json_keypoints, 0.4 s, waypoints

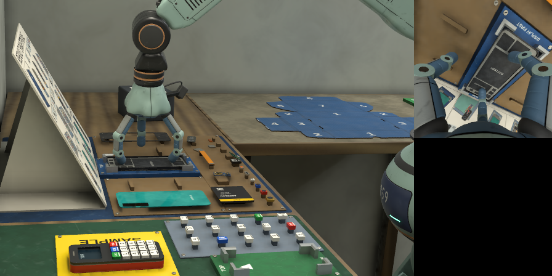R 563 -88 27, 1 -12 -99, -11 99 -12, 100, tips 0 -58 146, 51 27 144, -51 27 145. Base. Camera 622 1274 435, -13 -96 -26, -99 12 6
{"arm": {"points": [561.8, -72.9, 146.6, 569.4, -146.6, 34.8, 555.7, -28.6, 20.1], "thumb": [0.0, -58.1, 146.5], "index": [51.2, 26.8, 144.0], "middle": [-50.8, 27.2, 145.3]}, "base": [0.0, 0.0, 0.000]}

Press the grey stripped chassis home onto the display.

{"arm": {"points": [559.5, -70.5, 145.0, 568.3, -148.5, 35.9, 554.6, -29.9, 17.0], "thumb": [0.0, -58.6, 146.5], "index": [49.2, 31.8, 149.0], "middle": [-49.9, 31.2, 147.3]}}
